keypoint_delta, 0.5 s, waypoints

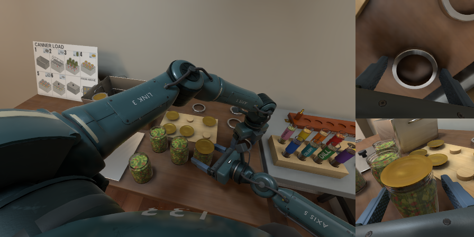R 93 464 314, -69 26 67, 70 1 71, 88. L 275 505 383, 1 100 1, 95 -1 30, 89. Base. Head 33 43. Camera 520, 0 68 73, 100 0 0

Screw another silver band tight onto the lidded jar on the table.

R500500500526501526474500473 L500500500469500490530499510 E499500
